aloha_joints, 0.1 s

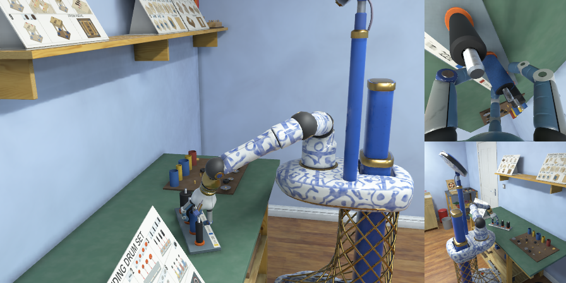R joints -86 74 -58 76 36 51 66, 480 401 73, 39 -24 -89, 77 -44 46, 50, tips 0 -30 146, 29 17 146, -30 17 146. Torso joints 531. Base. Camera 43 1728 772, 26 -93 -28, -97 -26 -3
[-1.506, 1.285, -1.018, 1.327, 0.629, 0.891, 1.152, 0.35, 0.000, -0.030, 0.146, 0.029, 0.017, 0.146, -0.030, 0.017, 0.146, 0.531, 0.000, 0.000, 0.000]

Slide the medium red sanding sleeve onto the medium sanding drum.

[-1.506, 1.284, -1.018, 1.328, 0.628, 0.892, 1.152, 0.38, 0.000, -0.034, 0.147, 0.031, 0.018, 0.146, -0.031, 0.018, 0.146, 0.532, 0.000, 0.000, 0.000]
